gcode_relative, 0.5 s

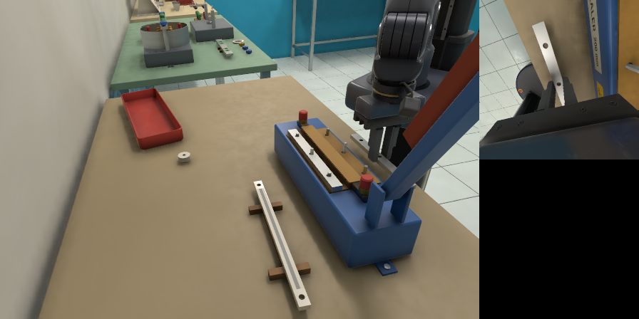R 416 147 40, -1 0 -100, 87 -49 -1, 17. Base. Camera 983 391 399, -54 -65 -54, -74 67 -5

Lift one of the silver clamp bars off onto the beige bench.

G91 G1 X-0.3 Y-0.3 Z-22.9 A0.0 B0.0 C0.0 S0.0
